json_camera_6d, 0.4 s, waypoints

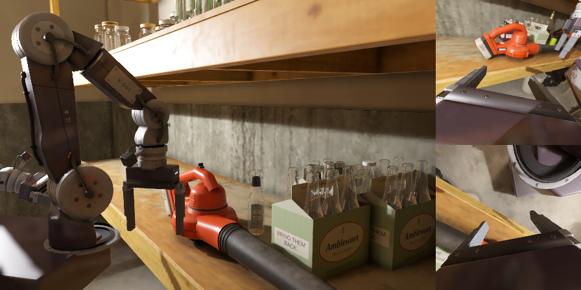R -146 189 838, 1 99 14, -97 -2 24, 110. L -427 158 1090, 95 28 10, 4 22 -98, 110. Camera 1206, -1 -99 -14
{"right": {"position": [-0.146, 0.189, 0.838], "rotation": [-0.238, 0.138, -0.961, -0.971, -0.021, 0.237], "gripper": 0.110}, "left": {"position": [-0.427, 0.158, 1.090], "rotation": [0.296, -0.935, -0.195, 0.038, 0.216, -0.976], "gripper": 0.110}}

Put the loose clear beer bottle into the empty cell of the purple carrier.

{"right": {"position": [-0.146, 0.226, 0.844], "rotation": [-0.238, 0.138, -0.961, -0.971, -0.020, 0.237], "gripper": 0.110}, "left": {"position": [-0.426, 0.195, 1.095], "rotation": [0.297, -0.935, -0.196, 0.038, 0.217, -0.976], "gripper": 0.110}}
